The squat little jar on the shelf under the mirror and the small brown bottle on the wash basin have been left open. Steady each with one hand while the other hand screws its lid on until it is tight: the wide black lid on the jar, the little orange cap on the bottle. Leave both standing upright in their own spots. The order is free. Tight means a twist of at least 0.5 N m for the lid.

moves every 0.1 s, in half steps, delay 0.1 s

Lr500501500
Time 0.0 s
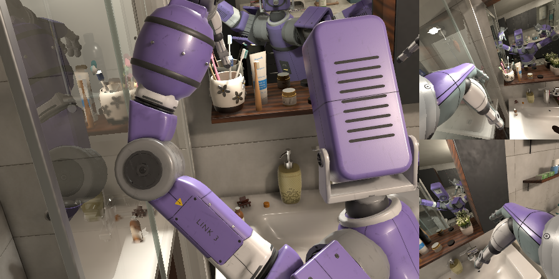C525 R608583520457568559573488567096t515488623i521606624m504606625r487607622e664605458 L497560484517591537537529412096t515512623i521394624m504394625r487393622e469586416

R499504506502498502500t500506501i500494501m500494500r500494500 L507500507498500498500t500494501i500506501m500506500r500506500
R496512515505494503500t500511501i500489501m500488500r500488500 L517500515495498497500t500489501i500511501m500512500r500512500
R491524530507490507500t500511501i500488501m500488500r500488500 L538500534489496496500t500488501i500512501m500512500r500512500
R485536545512484510500t500512500i500488500m500488500r500488500 L560500553485494492500t500487500i500512500m500512500r500512500e562462530
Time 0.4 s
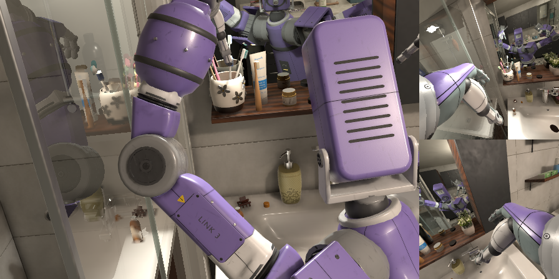C525 R608585521454566560572487569086t515496624i521597626m504598625r488598622e665607460 L499560486519592535538526411086t515504624i521403626m504402625r487402622e470586417

R483542556516480511500t500512500i500489500m500488500r500488500 L572502565482494491500t500497500i500501500m500501500r500506500e579460537
R477544557518478511500t500506500i500498500m500498500r500494500 L572504567482494489500t500488500i500506500m500504500r500506500e587468544
R472542553516480510500t501519499i500490500m500494499r500495500 L570510567484494487500t500497500i500502500m500503500r500502500e587478546
R470540552514482510500t500503500i500497500m500497500 L567514564487494486500t500496500i500504500m500505500r500504500e583480537
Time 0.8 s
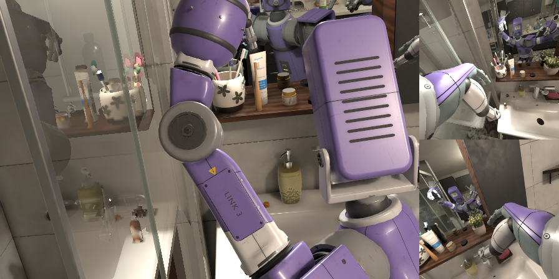C525 R603593532441555559562485577065t515508624i521587626m504588625r488586622e667622471 L513561499524594523543511410068t515493625i521411626m504409625r488412622e485578425

R468540552514484510500t500513499i500492499m500494499 L566520564491494485500i500499500m500501500r500502500e578484528
R466540550512486510500t499494500i500502499m500498500 L565524562495496485500t500485499i500508500m500504500e569490523
R464538549510488509500i500502500 L563530560497498482500t499500500i500502500m500503500e552500522
R459538547510490509500 L559538561501500482500t500492500i500505500m500504500e534506521
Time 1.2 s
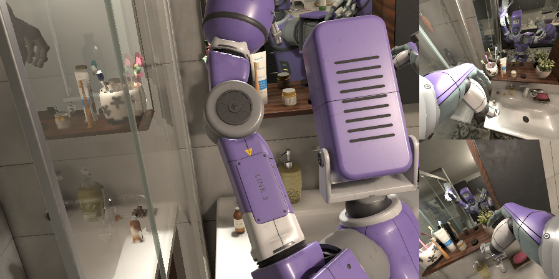C525 R595601543431546556554482582051t515516624i521581625m504583625r488584622e668633473 L527565512534592518546500411056t515485624i521416626m504413625r488414622e502575432

R455534546507492507500 L555544560505502479500t500508500i500498500m500501500e509510515
R455532544505494507500 L550552558507502479500e488514512
R452528542503496506500 L548558555508504476500m500499500e468520514
R450526541503498504500 L545564553512506474500
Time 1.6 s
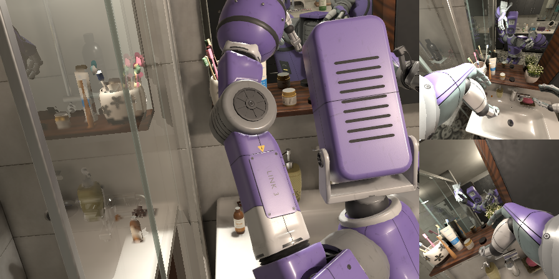C525 R586607552425540554550480584058t514511624i521583625m504583625r488584622e666635477 L539575524547586520545496411060t515490624i521415626m504415625r488414622e506577435

R446526542500500502500 L541572552514506473500
R446522540498502502500 L537576549516508473500
R447520537496504503500 L536580547516510473500e452542514
R449516537494504501500 L533580541518510473500e455540512
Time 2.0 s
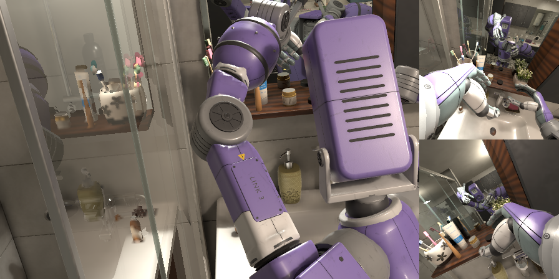C525 R575612560425538554550481584058t514511624i521583625m504583625r488584622e662632487 L548589535563574524540497408062t515492624i521415626m504415625r488414622e496584440

R451514537492506499500 L531584537518508473500e458546515
R451512537491508497500 L526588536517508471500e459556521
R453510536489510496500 L520586535516508473500
R458508538489510494500 L519586531516510475500
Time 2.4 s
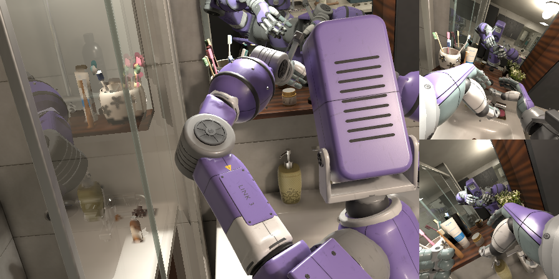C525 R565615568427542554554486583058t514511624i521583625m504583625r488584622e653632501 L555606544577557528534501406062t515492624i521415626m504415625r488414622e488594443

R462506539487510494500 L518584525514508475500
R466504538487510492500 L515582520512506478500e484564523
R470500538485512492500t501499500 L513578516511504480500e486570523
R474500539484512490500 L511574514509502480500e491560520
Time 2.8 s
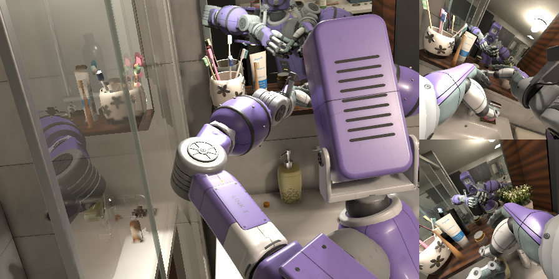C525 R557616576434551555559491580057t514511624i521583625m504583625r488584622e640632514 L559622549587540528529505404062t515492624i521415626m504415625r488414622e484607448

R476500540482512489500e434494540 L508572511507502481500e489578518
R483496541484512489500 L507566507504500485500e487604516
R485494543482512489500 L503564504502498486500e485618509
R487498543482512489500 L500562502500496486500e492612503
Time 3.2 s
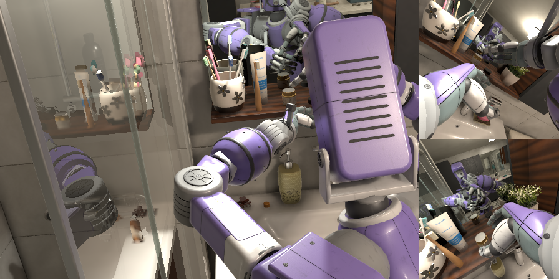C525 R553617585443563553565496576058t515510624i521583625m504583625r488584622e626630522 L561636551591528529529505404062t515492624i521415626m504415625r488414622e481624452

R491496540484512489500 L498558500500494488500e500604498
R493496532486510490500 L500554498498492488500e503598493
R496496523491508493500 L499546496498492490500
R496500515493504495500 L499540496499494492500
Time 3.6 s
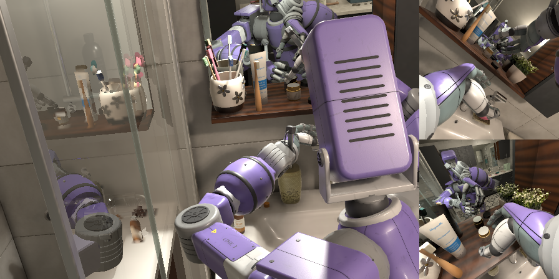C525 R551616592452573548571500571058t515510624i521583625m504583625r488584622e614627527 L561648551592520533533502406062t515492624i521415626m504415625r488414622e481645452

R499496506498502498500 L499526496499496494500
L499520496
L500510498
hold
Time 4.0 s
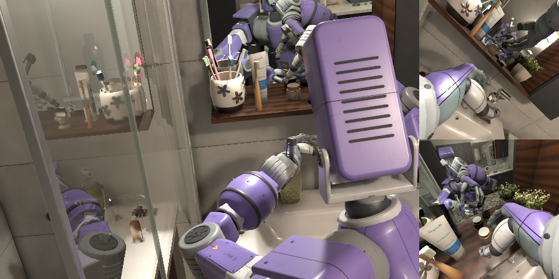C525 R551616593453574548572500570058t515510624i521583625m504583625r488584622e610626527 L560653550592517535536500407062t515492624i521415626m504415625r488414622e482656450

hold
hold
R501502508500510500500
R503504516500518500500
R502508522500528500500
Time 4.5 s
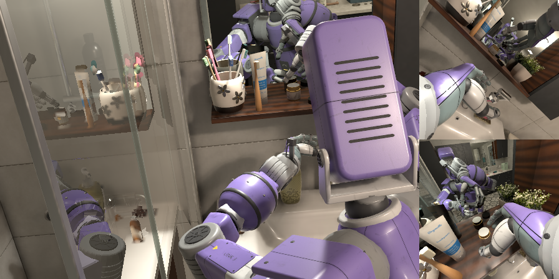C525 R551616593453574548572500569058t515510624i521583625m504583625r488584622e610626528 L560653550592517535536500407062t515492624i521415626m504415625r488414622e482656450

R505510528500536500500
R505510530500540500500
R505512530502538498500
R501528530502530498500
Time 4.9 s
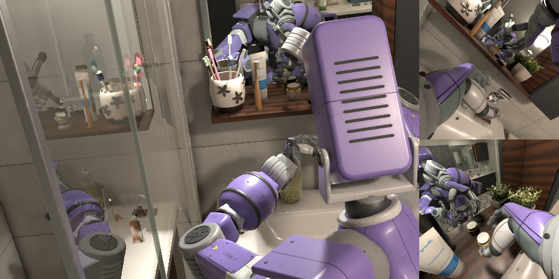C525 R553618600467574558587501549058t515510624i521583625m504583625r488584622e601624529 L560653550592517535536500407062t515492624i521415626m504415625r488414622e482656450

R499546529502522500500
R496554525
R497550517500504500500
R499530508
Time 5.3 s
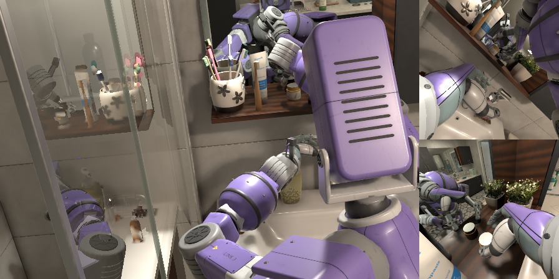C525 R553626606477574563594500535058t515510624i521583625m504583625r488584622e595627530 L560653550592517535536500407062t515492624i521415626m504415625r488414622e482656450

hold
hold
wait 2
Rt500506500i500495500m500495500r500494500
Rt500512500i500489500m500489500r500489500
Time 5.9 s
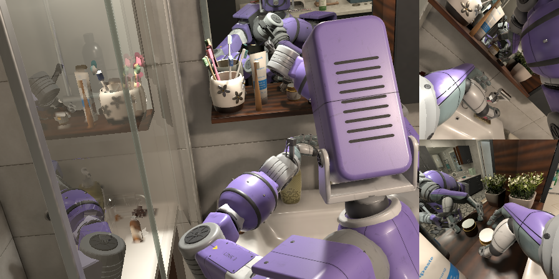C525 R553630607477574563594500534058t515510624i521583625m504583625r488584622e595629530 L560653550592517535536500407062t515492624i521415626m504415625r488414622e482656450

Rt500512500i500488500m500488500r500488500
Rt500501500i500499500m500500501r500495500
Rt501510499i500495499m500499500r500495500
Rt502524494i500488497m500495498
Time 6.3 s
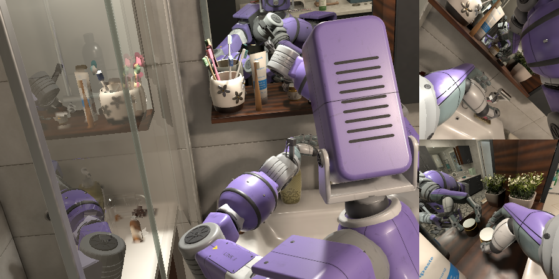C525 R553630607477574563594500534038t515520624i521573626m504573625r488573622e595629530 L560653550592517535536500407062t515492624i521415626m504415625r488414622e482656450

Rt503538487i499478494m500488496r500496500
Rt503534487i499479494m500488497
Rt503534486i499477493m501486496r500497500
Rt503533487
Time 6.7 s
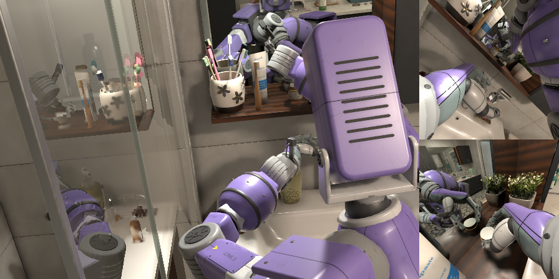C525 R553630607477574563594500534032t516526624i521572625m504574625r488569622e595629530 L560653550592517535536500407062t515492624i521415626m504415625r488414622e482656450

Rt503531488i499478494
Rt502528490i499480495m500487497
Rt502524492i499483496m500489497
Rt501521494i500486497m500490498
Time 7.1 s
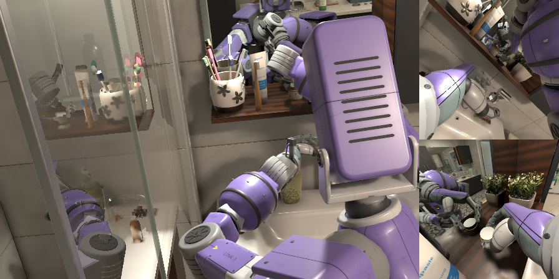C525 R553630607477574563594500534032t516526624i521572625m504573625r488567622e595628530 L560653550592517535536500407062t515492624i521415626m504415625r488414622e482656450

Rt501517495i500488497m501492498
Rt500514496i500489497
Rt500513497i499490498m501493499
hold
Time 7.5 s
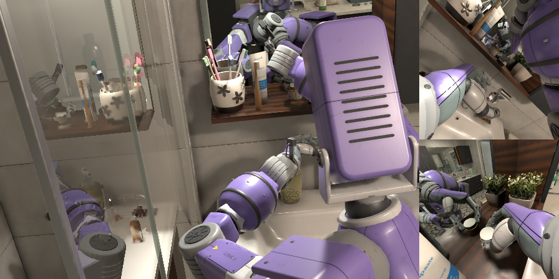C525 R553630607477574563594500534033t516524624i522571625m504573625r488567622e595628530 L560653550592517535536500407062t515492624i521415626m504415625r488414622e482656450

R500490498500496500500t501520494i499488497m500492498
R499470494500492500500t501521494i499487497e512482496
R505458479500484500500t501522494m500491498r500498500
R510464454500474500500
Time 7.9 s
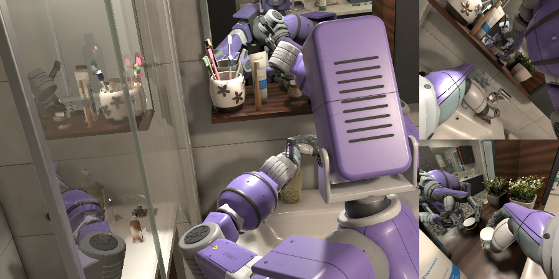C525 R552626606475574562593500538032t515524624i521571625m504573626r488567622e596627530 L560653550592517535536500407062t515492624i521415626m504415625r488414622e482656450

R518482436500466500500
R522494425500462502500t502520494 L502500500
R523502419498462502500
R522504415498462500500t501519495i500488497
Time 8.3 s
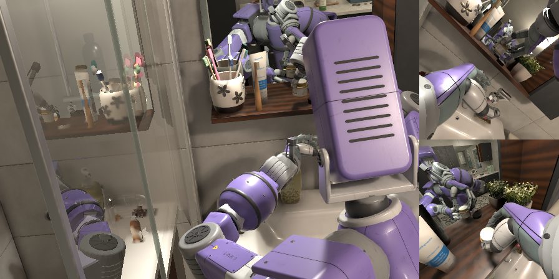C525 R556622592460574555581500559032t515524624i521571625m503573626r488565622e610628528 L560653550592517535536500407062t515492624i521415626m504415625r488414622e482656450

R522504413498460498500t501518496m501492498
R522504413498460498500
R522504415498460500500t501518496i500489498
R523504417498460500500t501517496i499490498m500493498
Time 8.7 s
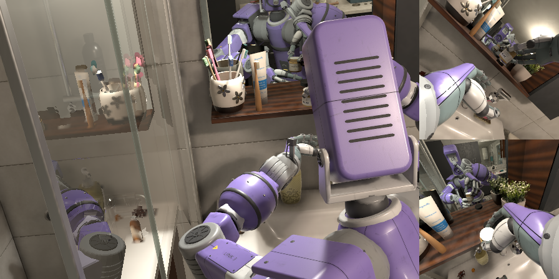C525 R560623574448574542562499578033t515524624i521570625m504572626r488565622e628631522 L561653550592517535536500407062t515492624i521415626m504415625r488414622e482656450

R521508417498462500500t501516496i499491498
R519518418498462500500t501514496i499492498m500494498
R515536431498466500500t501513497
R509554448498474502500e566504432
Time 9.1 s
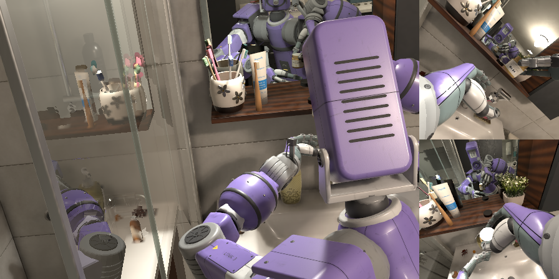C525 R563626557439574527539499592033t515523624i521570625m504572626r488565622e644631510 L560653550592517535536500407062t515492624i521415626m504415625r488414622e482656450

R503570467498484500500t501516496i500491498
R497574484t501518495i500490498m501494498
R495572495t501519495m501493498
R495560497
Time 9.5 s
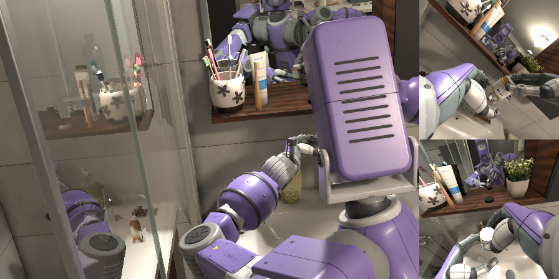C525 R564640550436575520530500595033t515524624i521570625m504572626r488565622e655632499 L561653550592517535536500407062t515492624i521415626m504415625r488414622e482656450

R498542498
R498520498
R500504500
hold
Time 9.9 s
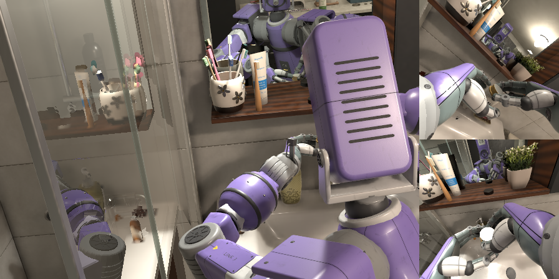C525 R563648550436574520530500595033t515524624i521570625m504572626r488565622e657631496 L561653550592517535536500407062t515492624i521415626m504415625r488414622e482656450

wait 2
L500500502t500496500i500502500m500503500r500503500
L501500504t500494500i500504500m500505500r500505500
Lm500505500r500505500
Lt500495500i500504500m500505500r500505500
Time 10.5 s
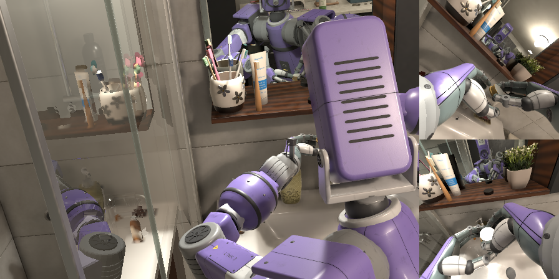C525 R563648550436575520530500595033t515524624i521570625m504572626r488565622e657631496 L561653550592517535536500407057t515489624i521417626m504417625r488416622e482656451

Lt500496500i500505500m500505500r500505500
Lt500496500i500505500m500505500r500505500
Lt500496500i500505500m500505500r500505500
Lt500496500i500506500m500505500r500505500
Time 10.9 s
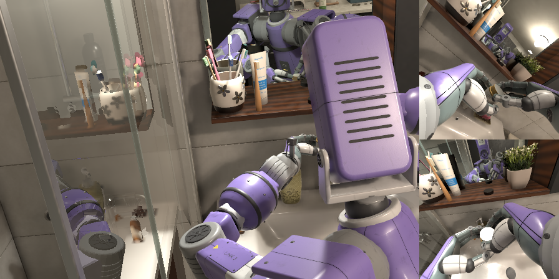C525 R563647550436575520530500595033t515524624i521570625m504572626r488565622e657631496 L561653550592517535536500407045t515484624i521422626m504423625r488423622e482656451

Lt500496500i500506500m500505500r500505500
L500500502t500501500i500506500m500505500r500505500
Lt500499500i500502500m500501500r500506500
Lt501484497i500508498m500504498r500505500
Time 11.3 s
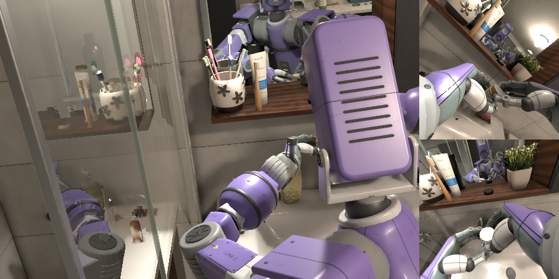C525 R563648550436574520530500595033t515524624i521570625m504572626r488565622e657631496 L561653550592517535536500407039t515482625i521428626m504427626r488428622e482656451

Rt501513497i499492498m500494498 Lt502468491i500515495m500507497
Rt500504499i500497499m500498499 Lt504459485i499521493m500511496
Rt500499500i500501500m500501500r500501500 Lt504461486
Rt500499500i500501500m500501500r500502500 Li499523493m500513496r500501500
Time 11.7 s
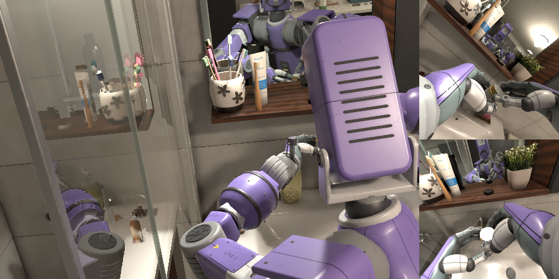C525 R563647550436574520530500595033t515523624i521571625m504573626r488565622e657631496 L561653551592517535536500407036t515480624i521429625m504428625r488434622e482656451

Rt500498500i500501500m500502500r500503500 Lt504462486
Rt500498500i500502500m500502500r500503500 Lm501513496r500501500
Rt500494500i500505500m500505500r500507500
Rt500492500i500508500m500506500r500512500
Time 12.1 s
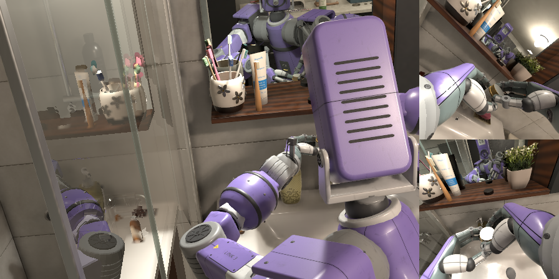C525 R563648550436575520530500595039t515521624i521574626m504576626r488568622e656631496 L561653551592517535536500407035t515479624i521429625m504428625r488435622e482656451

Ri500506500m500504500r500512500
hold
Rt499497501
Rt499497501
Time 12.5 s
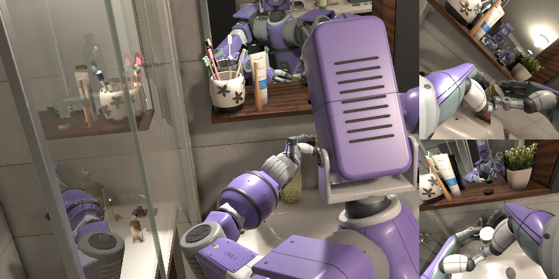C525 R563647550436574520530500595051t516515624i521581626m504581626r488581622e657631496 L561653551592517535536500407035t515479624i521429625m504428625r488435622e482656451

Rt499497501
Rt499496500
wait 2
R500498498
R502478498
R502454500t499496500
R502432512499498494500t499499500
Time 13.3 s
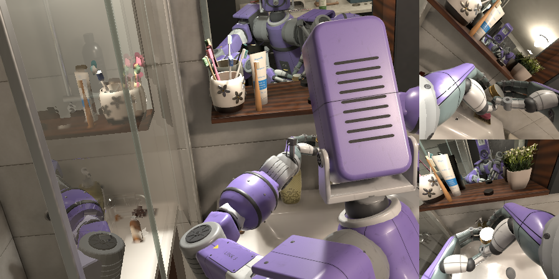C525 R563646550436574520530500595053t515513625i521581626m504581626r488581622e656631497 L561653551592517535536500407035t515479624i521429625m504428625r488435622e482656451

R500424524498496486500t500501500
R493438542496492476500t500502500 L500500500
R485464555495488468500
R482476562494486466500e421498572
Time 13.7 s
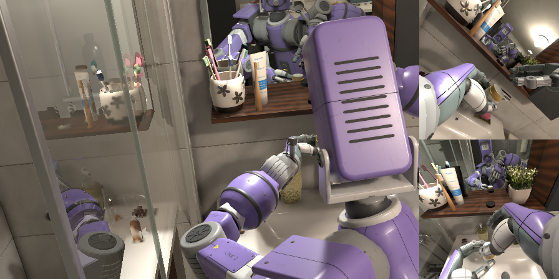C525 R563632555443580517527499596054t515512625i521581626m504581626r488581622e648631506 L561653551592517535536500407035t515479624i521429625m504428625r488435622e482656451

R482478562494488466500i500499500e421492562
R482478562496488464500e420484554
R482482564496488462500
R490484571496488464500
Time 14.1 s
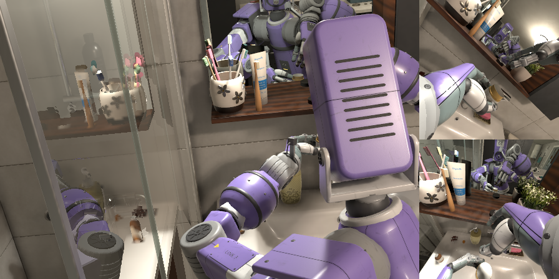C525 R561628566460591509519498598053t515513625i521580626m504581626r488581622e631630520 L561653551592517535536500407035t515479624i521429625m504428625r488435622e482655451

R497488582496488466500
R511496591497490468500
R523502598497490470500
R524504583498492476500
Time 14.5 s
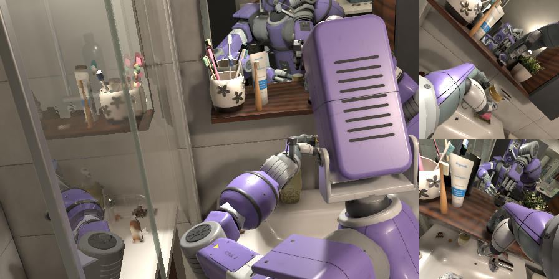C525 R561626583487599502508499600052t515513625i521580626m504581626r488581622e615625526 L561653551592517535536500407035t515479624i521429625m504428625r488435622e482655451

R521502563501494484500
R512500533503498491500
R506500513
hold
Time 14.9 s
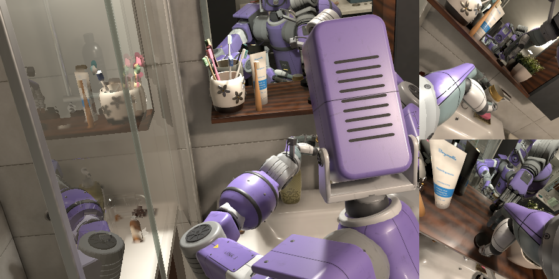C525 R565626596499600499503501600052t515513625i521580626m504581626r488581622e607622528 L561653551592517535536500407035t515479624i521429625m504428625r488435622e482655451

hold
hold
R500522502t500499500i500502500m500502500r500502500
R498542502
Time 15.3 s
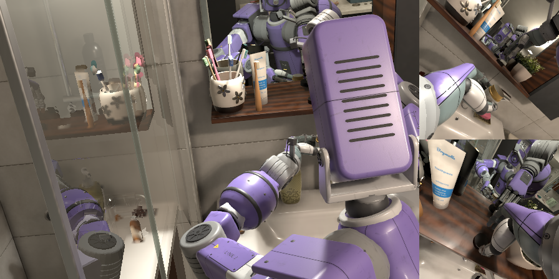C525 R565626596499600500503500600052t515513625i521580626m504581626r488581622e607622528 L561653551592517535536500407035t515479624i521429625m504428625r488435622e482655451

R498550502
R500546502500500498500
R500528500 Lt505462486
hold
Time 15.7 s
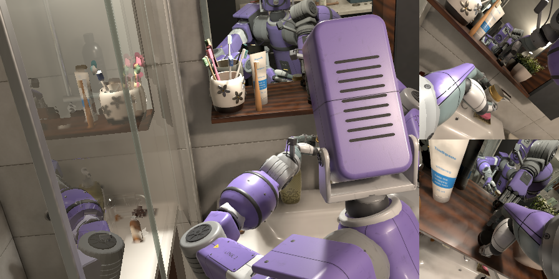C525 R565635597500600500503500600055t515512625i521582626m504582626r488583622e610627528 L561653551592517535536500407035t515479624i521429625m504428625r488435622e482655451

hold
R500502500
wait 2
Rt500506500i500494500m500494500r500494500
Rt500511500i500489500m500488500r500489500
